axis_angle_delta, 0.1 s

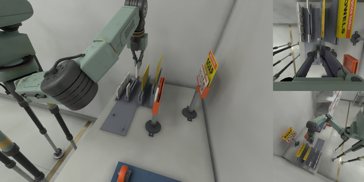R 621 285 275, 0 21 -98, 100 -3 0, 6. Base. Camera 760 -304 562, -19 77 -61, 97 25 2

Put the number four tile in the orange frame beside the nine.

position: 3.1 -4.2 2.5; rotation: -0.72 -0.41 -0.56 0.5; gripper: 0.0
base: 0.0 0.0 0.0
